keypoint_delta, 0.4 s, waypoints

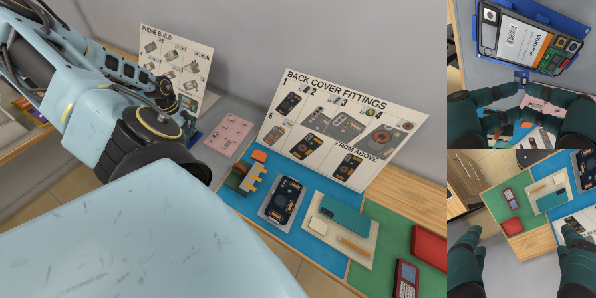R 505 292 48, 0 100 0, -53 0 85, 112, tips 19 -66 131, 19 66 131, -19 66 131, -19 -66 131. L -135 551 445, 29 96 -7, 27 -1 96, 8, tips 19 12 109, 19 -12 109, -19 -6 108, -19 7 108. Base. Head 58 55. Camera 624, 0 82 57, 100 0 0

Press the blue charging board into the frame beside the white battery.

R500500500501501500501501500 L452526472493501466486500486t500498499i500505496m500503498r500497498 B500500500 E499500
